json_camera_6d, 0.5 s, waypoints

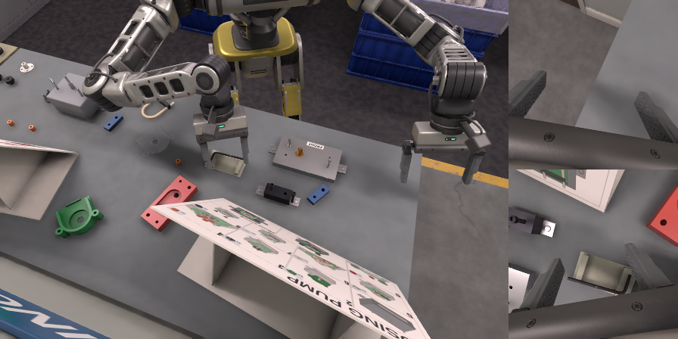R -64 -21 713, 9 78 62, -98 17 -7, 76. L 384 15 644, 13 81 57, -97 -1 23, 110. Base. Camera 673, -2 -50 -86
{"right": {"position": [-0.064, -0.021, 0.713], "rotation": [0.154, 0.605, -0.781, -0.984, 0.166, -0.066], "gripper": 0.076}, "left": {"position": [0.384, 0.015, 0.644], "rotation": [-0.196, 0.588, -0.785, -0.972, -0.013, 0.233], "gripper": 0.110}, "base": [0.000, 0.000, 0.000]}

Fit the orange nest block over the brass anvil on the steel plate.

{"right": {"position": [-0.169, 0.024, 0.686], "rotation": [-0.448, 0.495, -0.744, -0.876, -0.410, 0.255], "gripper": 0.076}, "left": {"position": [0.384, 0.015, 0.644], "rotation": [-0.196, 0.588, -0.785, -0.972, -0.013, 0.234], "gripper": 0.110}, "base": [0.000, 0.000, 0.000]}
